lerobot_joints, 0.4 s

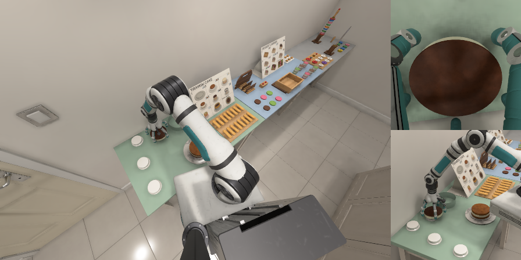R joints -27 55 87 0 38 -19, 590 270 48, 0 0 -100, 70 71 0, 144, tips 0 -80 147, 76 -25 147, 47 65 147, -47 65 146, -76 -25 147. Torso joints 756. Base. Camera 10 167 888, 51 -17 -84, -31 -95 0
{"j1.pos": -26.8, "j2.pos": 54.8, "j3.pos": 86.9, "j4.pos": 0.4, "j5.pos": 38.1, "j6.pos": -18.7, "grip.pos": 91, "thumb_x.pos": 0.0, "thumb_y.pos": -79.6, "thumb_z.pos": 146.7, "index_x.pos": 76.4, "index_y.pos": -24.8, "index_z.pos": 146.9, "middle_x.pos": 47.3, "middle_y.pos": 64.7, "middle_z.pos": 146.6, "ring_x.pos": -47.1, "ring_y.pos": 65.0, "ring_z.pos": 146.2, "little_x.pos": -75.6, "little_y.pos": -25.0, "little_z.pos": 146.6, "t1.pos": 755.5, "forward.pos": 0.0, "left.pos": 0.0, "turn_left.pos": 0.0}

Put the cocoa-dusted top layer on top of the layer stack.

{"j1.pos": -26.8, "j2.pos": 55.7, "j3.pos": 86.6, "j4.pos": 0.3, "j5.pos": 37.4, "j6.pos": -18.7, "grip.pos": 89, "thumb_x.pos": 0.0, "thumb_y.pos": -77.6, "thumb_z.pos": 146.7, "index_x.pos": 75.5, "index_y.pos": -24.8, "index_z.pos": 146.9, "middle_x.pos": 46.3, "middle_y.pos": 63.7, "middle_z.pos": 146.6, "ring_x.pos": -45.2, "ring_y.pos": 63.0, "ring_z.pos": 147.2, "little_x.pos": -73.6, "little_y.pos": -24.0, "little_z.pos": 146.6, "t1.pos": 755.6, "forward.pos": 0.0, "left.pos": 0.1, "turn_left.pos": 0.0}
